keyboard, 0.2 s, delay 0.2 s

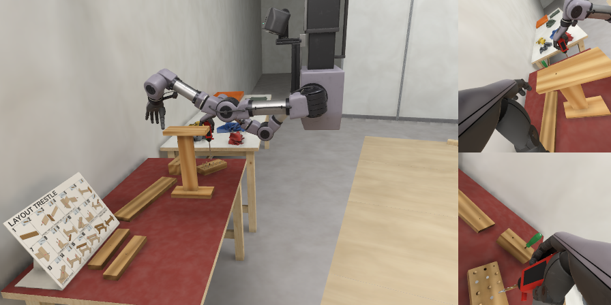R -166 553 1906, 1 100 8, -96 -2 26, 32, tips -4 21 122, 22 65 124, 5 72 126, -14 79 122, -32 66 109. L -335 376 1427, -1 100 -6, 30 -6 -95, 96, tips 15 32 111, 28 -125 111, 5 -126 112, -18 -125 109, -44 -119 89. Base. Camera 801, -2 34 94, 100 6 0

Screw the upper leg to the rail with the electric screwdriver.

R> r18 w1 x15
